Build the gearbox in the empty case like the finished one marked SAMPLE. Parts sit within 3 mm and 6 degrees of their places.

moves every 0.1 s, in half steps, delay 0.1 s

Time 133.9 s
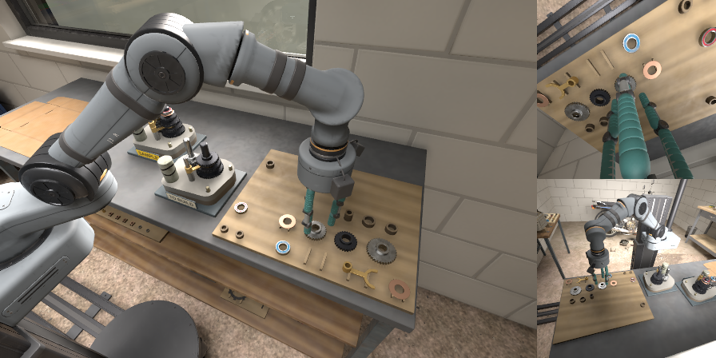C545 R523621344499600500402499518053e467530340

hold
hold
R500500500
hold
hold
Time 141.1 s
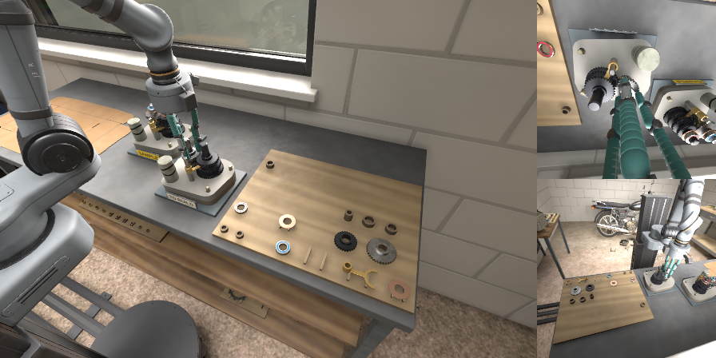C545 R441609398500600500407500464036e404502366

R500500500
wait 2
R500472500
R500444500
R505426496
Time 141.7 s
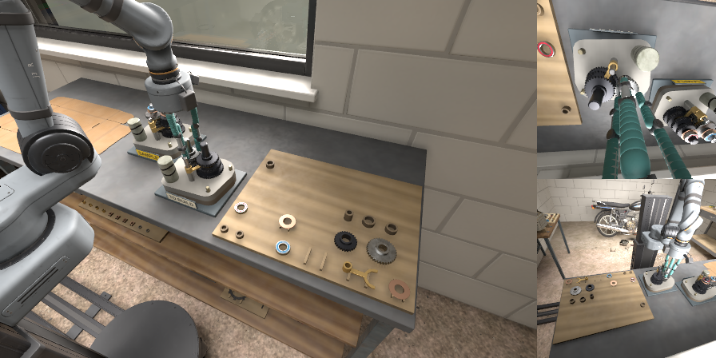C545 R441607398500600500407500464037e403502365

R511422490499502502511
R526444480499510502500
R540474468500520500500
R560496449500530500500
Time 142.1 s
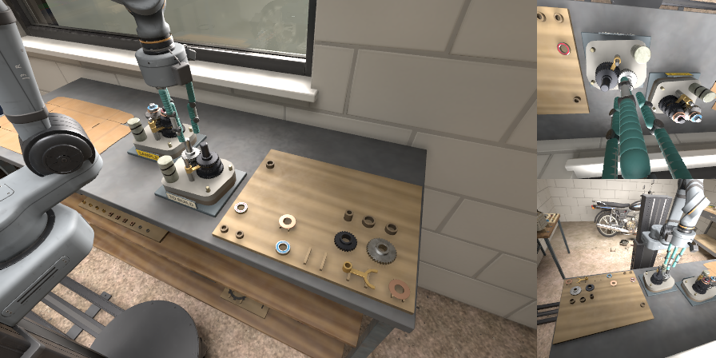C545 R443592395500600500406500467041e400501360

R574506437499536502500
R582512432499538502500
R582516432500538500500
R579518433499538497500
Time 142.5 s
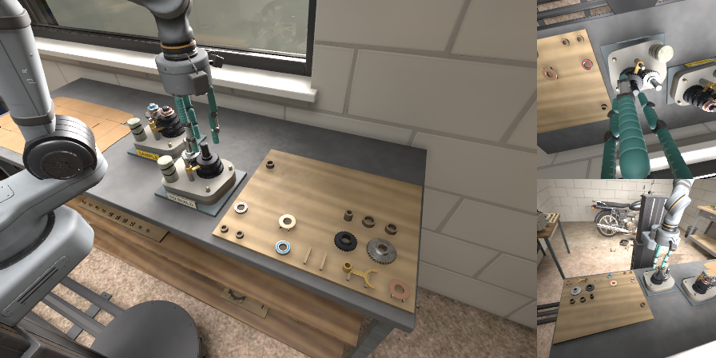C545 R456592385499600500401499488048e409502357

R579520433499538497500
R579524433498538499500
R579526433498538499500
R579526433499538497500
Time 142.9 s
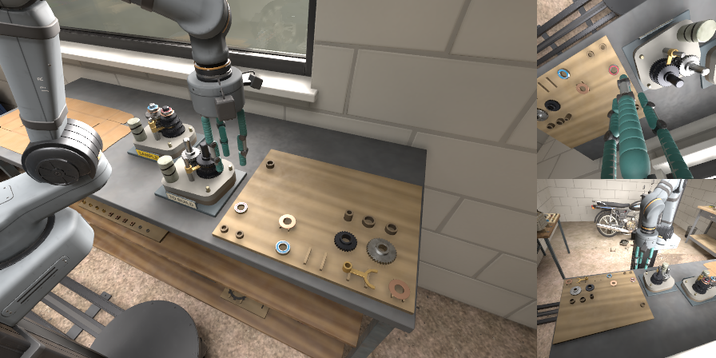C545 R476597369499600500402499521048e423504354

R576524433499538497500
R578524434499536497500
R578526434499536497500
R579526433501538498500
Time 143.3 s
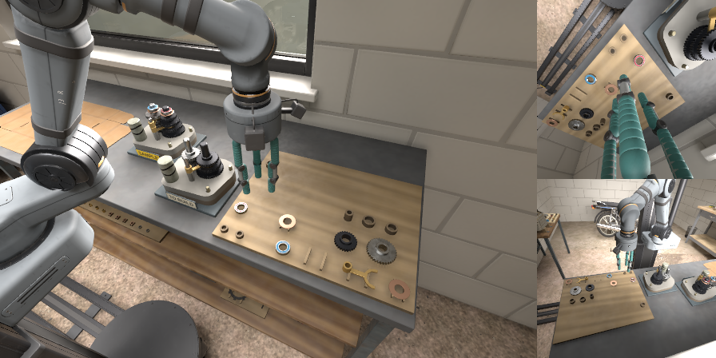C545 R493603354499600500412499547048e439509349

R579524433501538498500
R581524434498538499500
R580526435498538499500
R580526435499536497500
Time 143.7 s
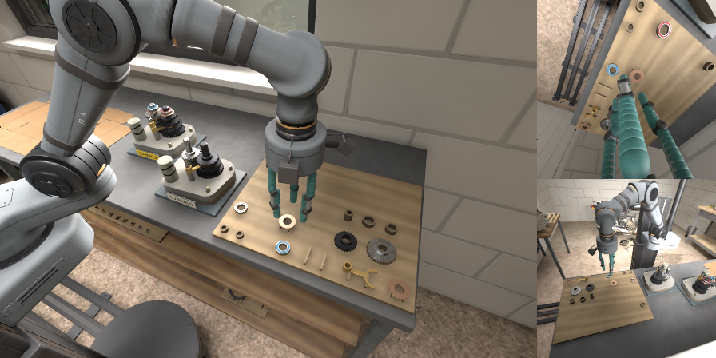C545 R510608339499600500429499571048e455518340

R579526433499536497500
R577524436499536497500
R575524440499536497500
R556524456499526497500
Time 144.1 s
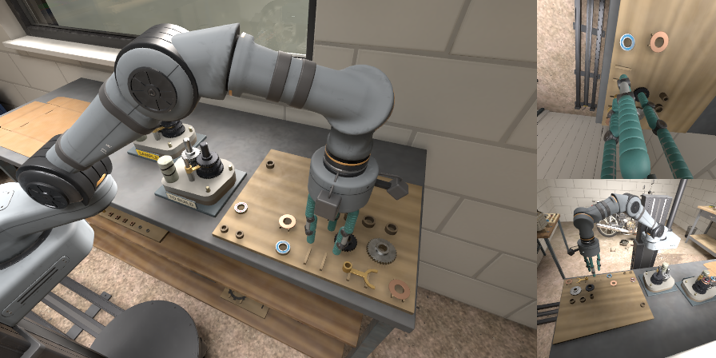C545 R527614325499600500452499588048e470533329

R535524472499516497500
R519518491499508497500
R508512498
R504508500
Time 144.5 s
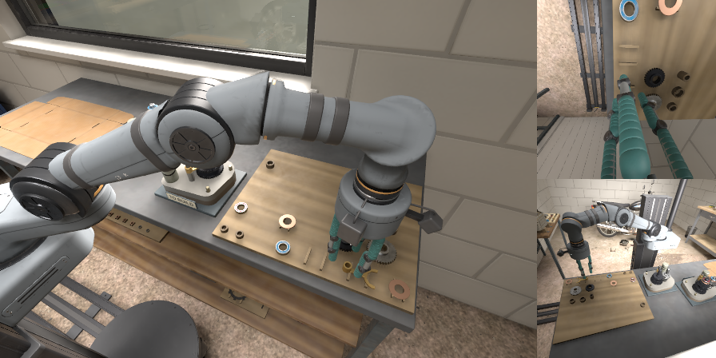C545 R536619318499600500465500594048e478544323

hold
R500502500
hold
hold
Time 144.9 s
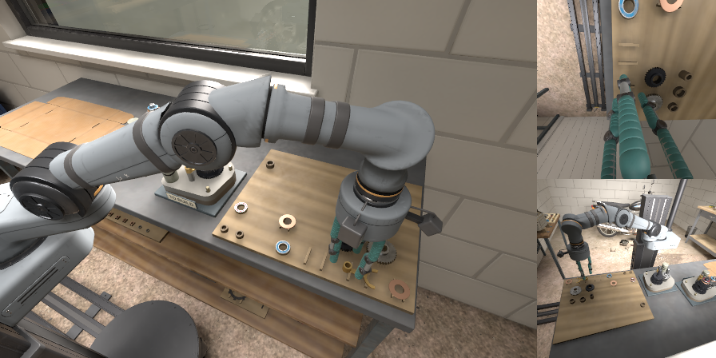C545 R536620318500600500465500594048e478544323

hold
R501514503500500500482
R500530504
R500534504
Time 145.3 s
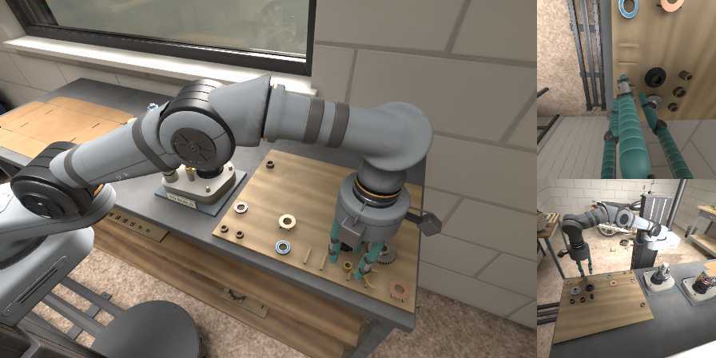C545 R536621318500600500465500594047e478545324

R500526500
R500518500
R500512500
hold
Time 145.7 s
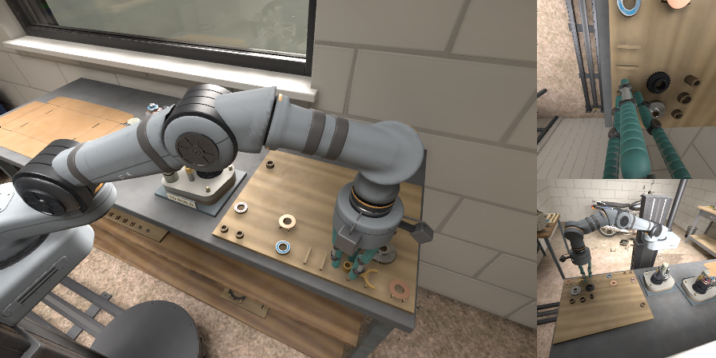C545 R536627319500600500465500594030e478546324

hold
hold
R500500500500500500479
hold
hold
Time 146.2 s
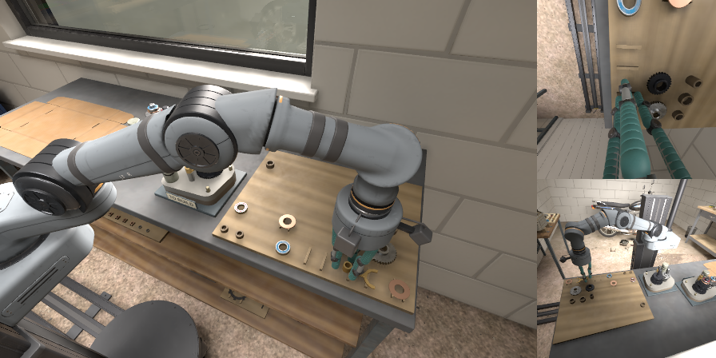C545 R536628319500600500465500594029e478547325

hold
hold
hold
hold
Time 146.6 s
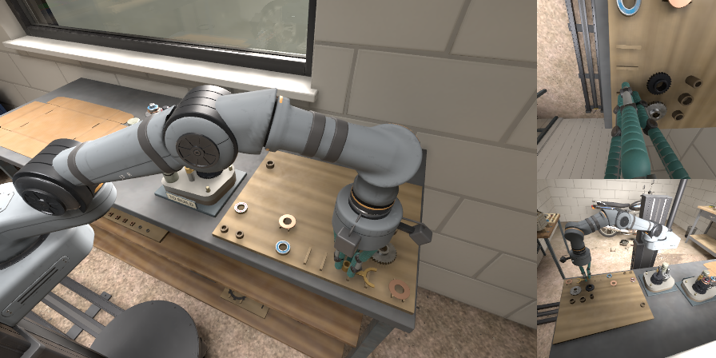C545 R536628319500600500465500594017e478547325

hold
hold
hold
R497476501
R494454503500498500500
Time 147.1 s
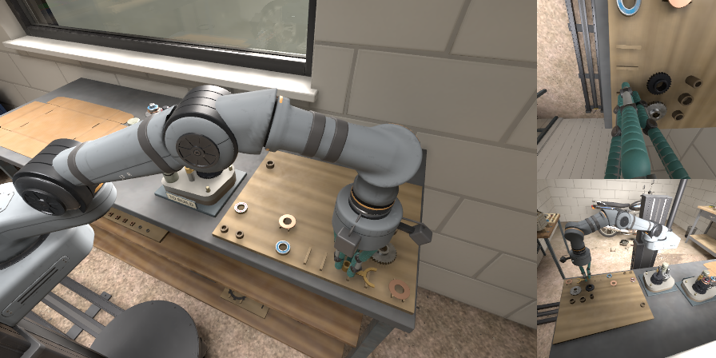C545 R536628319500600500465500594016e478547325

R484450511500490500500
R473460519502482501500
R459470530502472501500e466440519
R449478535500466500500
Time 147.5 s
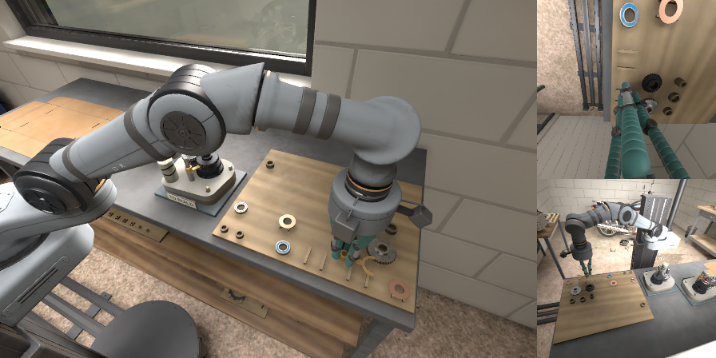C545 R533618321500600500458500591016e475539326

R443480538500464500500
R442480540499464502500
R442480540499464502500
R443480538501464503500
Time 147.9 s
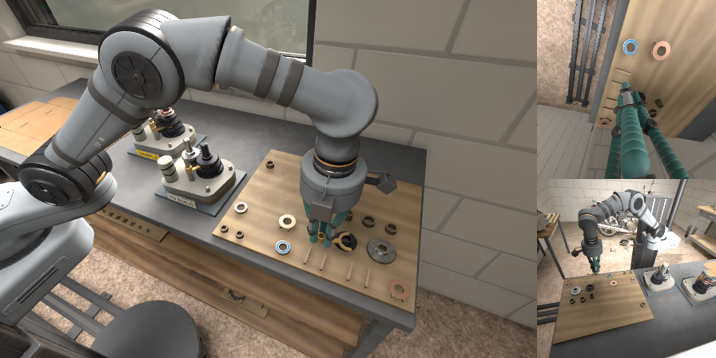C545 R521614329501600500436501577016e464526333

R443480538501466503500
R443480538501464503500
R443480541499464502500
R443480541499464502500
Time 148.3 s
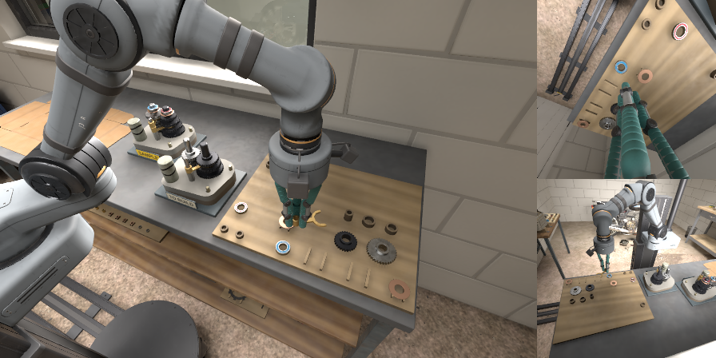C545 R510610336501600500420500560016e453516339

R444480539501464503500
R444480539502464501500
R444480539502464501500
R443480538499466502500
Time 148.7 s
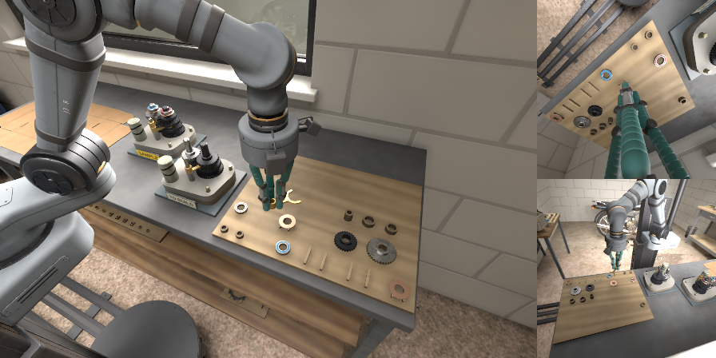C545 R497605346501600500405501532016e442510344

R443480538499464502500
R444480539499464502500
R444480539501464503500
R444480539501464503500
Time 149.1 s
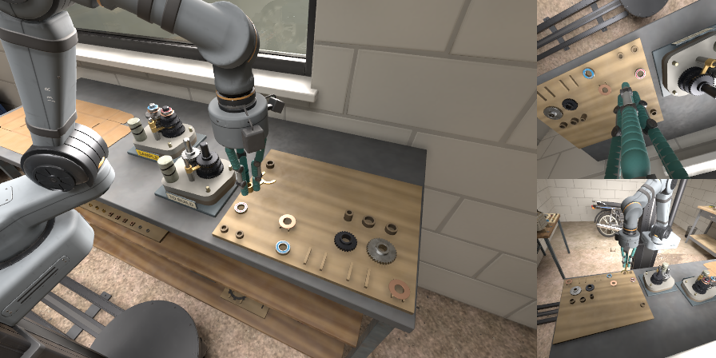C545 R485602353501600500400501509016e430505348

R444480539502464501500
R442480540500464500500e448490502
R442480540499464502500
R444480539501464503500
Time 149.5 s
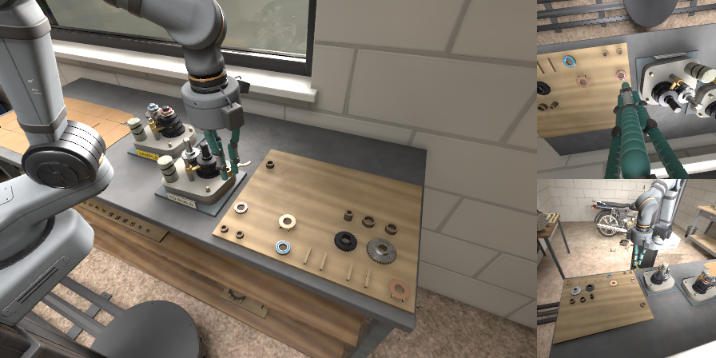C545 R471597363501600500402501478016e418502350

R444482539501466503500
R444484539502464501500
R444486539500464500500
R442488540499464502500
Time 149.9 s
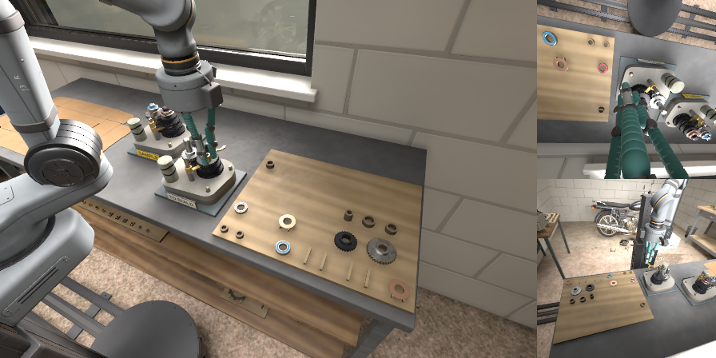C545 R459593371501600500412501452016e407501350

R443492538501466503500
R448496537502468501500
R459502530502472501500
R471512522499478502500
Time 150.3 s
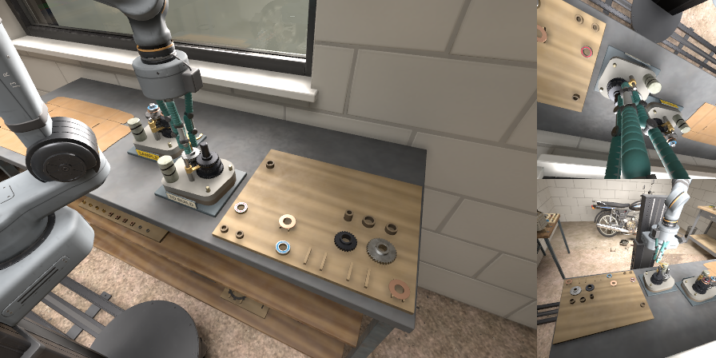C545 R447591380501600500427501431016e398501350

R482524515499488502500
R489530507502496501500
R494522503
R498512499
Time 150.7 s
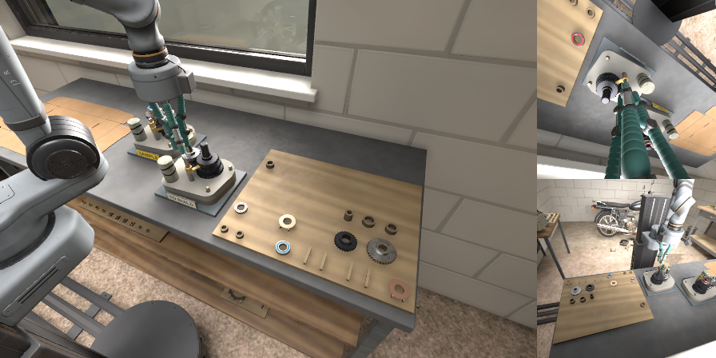C545 R442596383500600500435500424016e398501352

R500508500
hold
R500502500
hold
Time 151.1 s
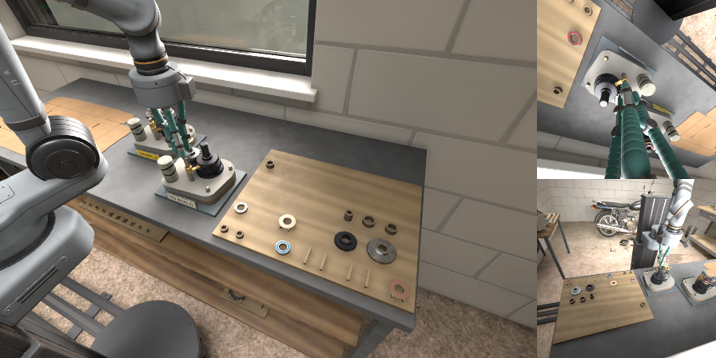C545 R442598383500600500435500424016e398501352

hold
hold
R503508499500502500500
R503516499500504500500
R503518499
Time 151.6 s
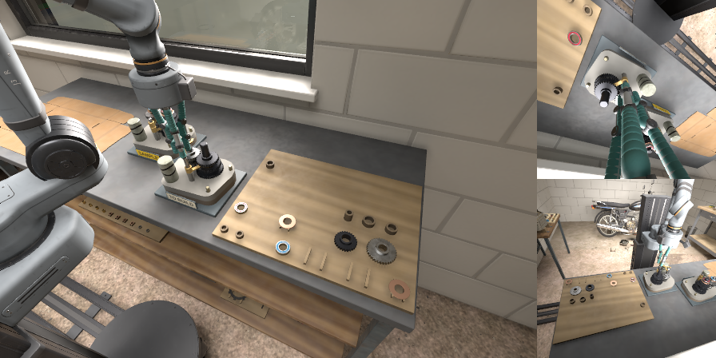C545 R442598383500600500435500424016e398501352

R500516500
hold
R500502500
hold
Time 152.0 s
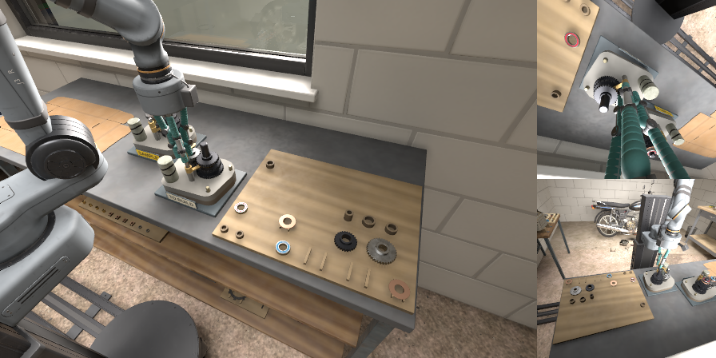C545 R442602383500600500434500425016e399501353

hold
R501508498
R499516497
R498514499
R500508500
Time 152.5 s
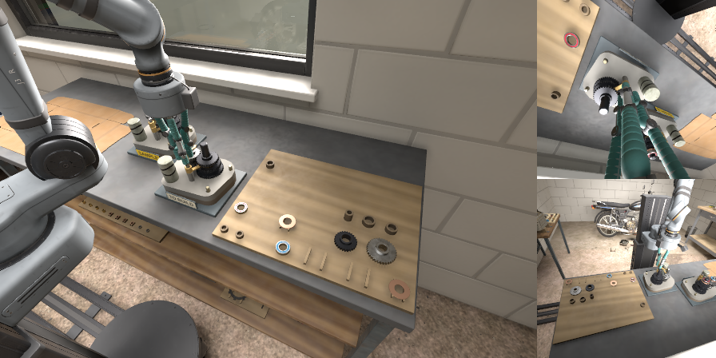C545 R442604383500600500434500425016e400501354

R500504500
R500502500
hold
R500500500
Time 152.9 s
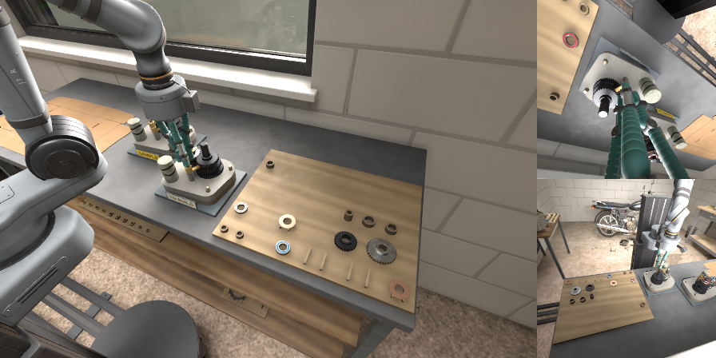C545 R442605383500600500434500425016e401501354

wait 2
R500502500
R500504500
R500508500
R500510500
R500512500
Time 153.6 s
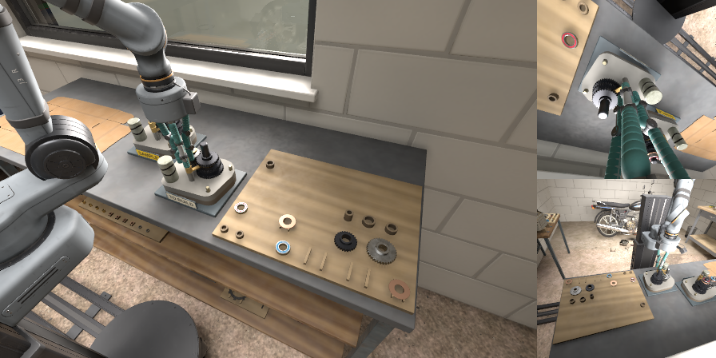C545 R442606383500600500434500425016e401501355

R500512500
R500508500
hold
hold
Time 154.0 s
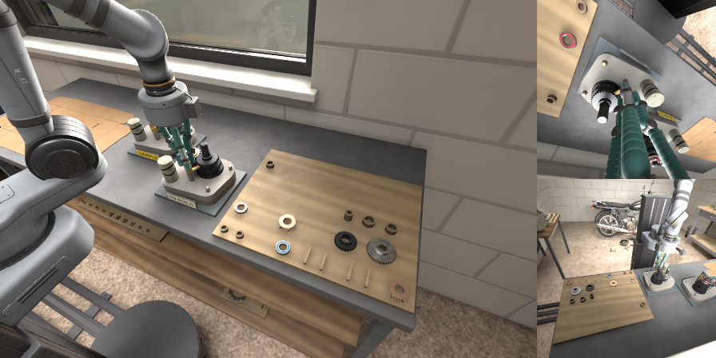C545 R442608383500600500434500425016e403501356

R500500500500500500510
hold
hold
hold
hold
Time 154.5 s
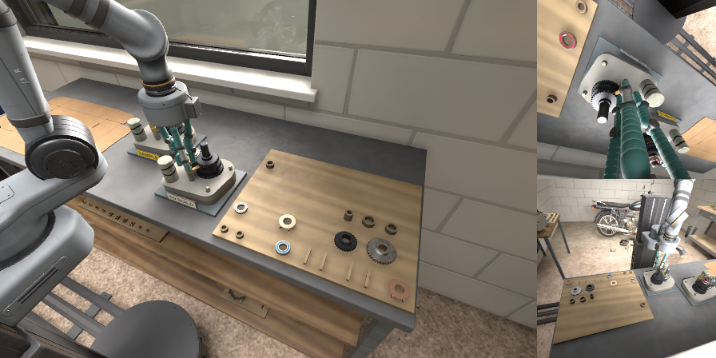C545 R442608383500600500434500425027e403501356

hold
R500482500
R500460500
R500442500
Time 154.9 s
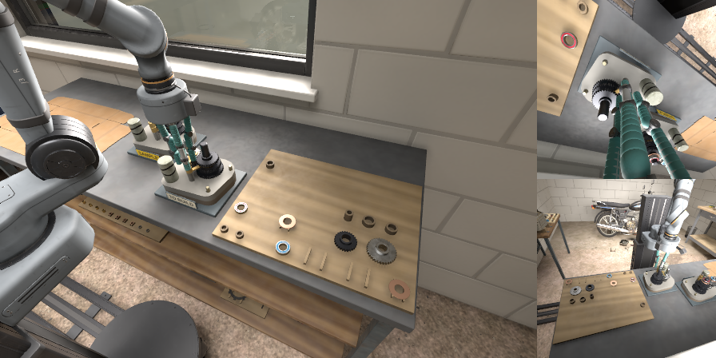C545 R442606383500600500434500425026e402501355

R500434500
R500442500
R500458500
R500478500
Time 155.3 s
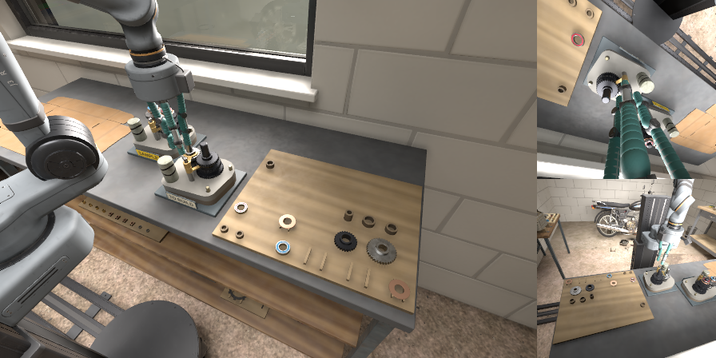C545 R442593383500600501434501425026e396501351

hold
hold
hold
B500499500
B500491500
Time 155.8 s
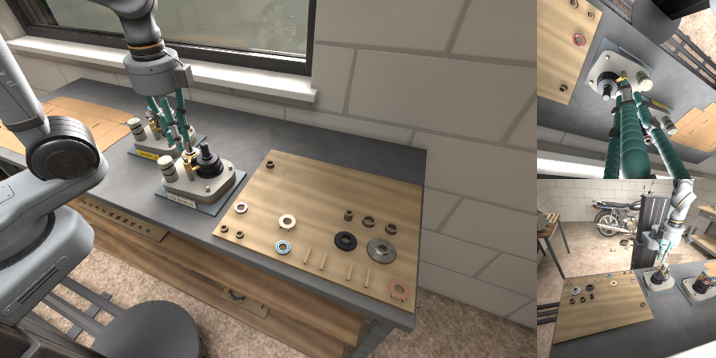C545 R442591383500600500434500425026e396501351

B500476500
B500461500
B500451500
B500447500
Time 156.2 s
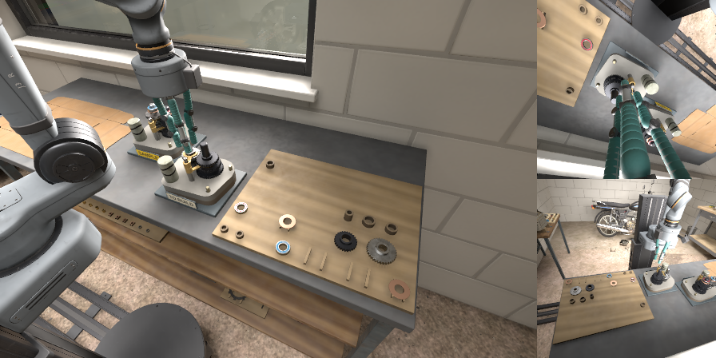C545 R450591379500600500434500425026e404501347

R500500500 B500449500
B500458500
B501472500
hold
